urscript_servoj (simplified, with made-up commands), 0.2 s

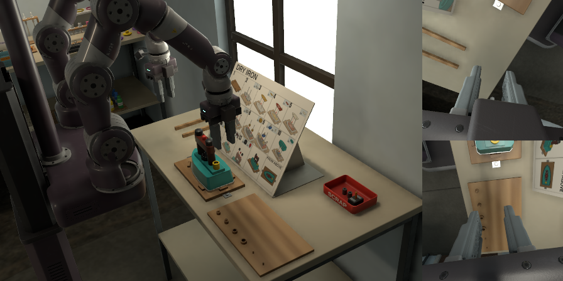R joints 5 -4 23 117 1 43 80, 350 -210 1044, 1 1 -100, 100 7 1, 33. L joints -2 -7 30 115 0 43 -72, 342 179 1036, 0 1 -100, -96 -27 0, 33. Torso joints 720. Base. Camera -113 -1151 1664, 36 79 -51, 88 -46 -10
right: servoj([0.0817, -0.0630, 0.4052, 2.0388, 0.0187, 0.7505, 1.4046])
right: rq_move(166)
left: servoj([-0.0407, -0.1258, 0.5173, 2.0041, -0.0080, 0.7456, -1.2499])
left: rq_move(166)
set_torso([0.720])
set_base([0.000, 0.000, 0.0000])

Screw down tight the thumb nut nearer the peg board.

right: servoj([0.1854, -0.0526, 0.4130, 2.0375, -0.0049, 0.7392, 1.2150])
left: servoj([-0.0413, -0.1263, 0.5168, 2.0044, -0.0096, 0.7459, -1.2481])
set_base([0.000, 0.000, -0.0001])
